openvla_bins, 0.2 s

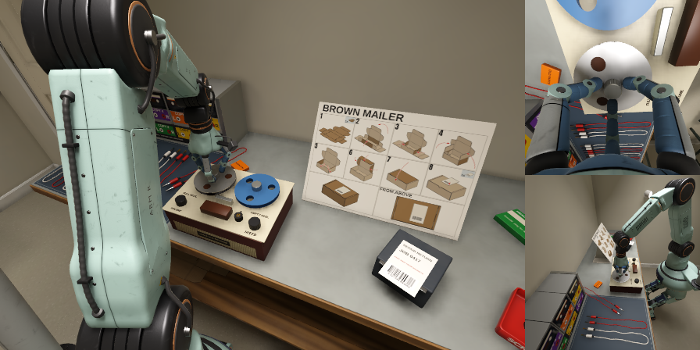R -144 -8 803, 9 76 65, -84 41 -37, 35, tips 0 -25 146, 22 13 146, -22 13 147. Base. Camera 1454, -8 -75 -65

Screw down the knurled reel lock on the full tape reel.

128 128 128 128 130 130 47 128 131 128 125 126 128 132 126 128 128 128 128
